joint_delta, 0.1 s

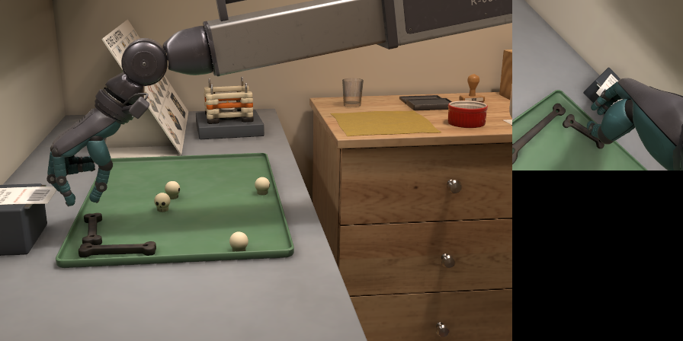R joints -31 81 244 4 -44 -5, 742 453 77, 0 1 -100, 82 57 1, 21, tips 15 29 122, 23 65 123, 6 65 123, -8 32 78, -18 32 70. Torso joints 709. Base. Camera 110 1231 431, 38 -87 -31, -92 -39 -2

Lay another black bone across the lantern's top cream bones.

R500497499500503500499t500500500i500500500m500500500r500500499l500500500 B500500500
